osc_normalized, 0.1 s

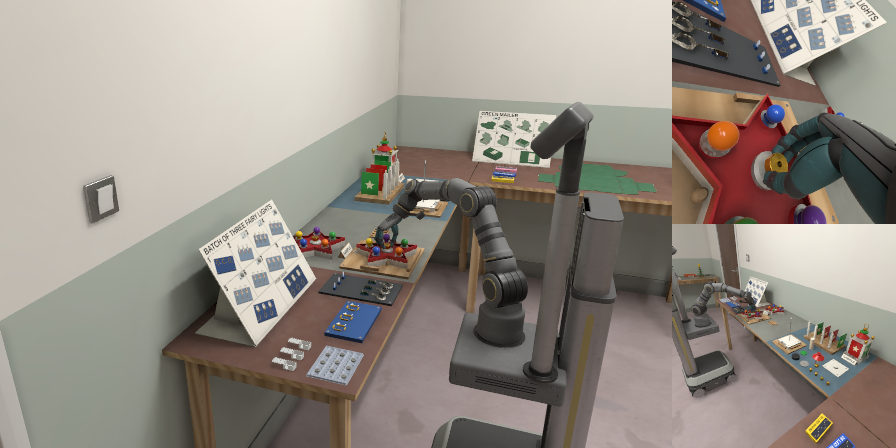R 478 -252 839, -1 -1 -100, 82 57 -1, 18, tips 13 24 104, 20 54 105, 5 55 105. Base. Camera 17 1524 1640, 32 -87 -37, -94 -34 -1

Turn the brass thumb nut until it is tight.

[-0.007, 0.000, 0.001, -0.001, -0.001, -0.329, 0.92, 0.000, 0.000, 0.000, 0.000, 0.000, 0.000, 0.000, 0.000, 0.000, 0.000, 0.000, 0.000]
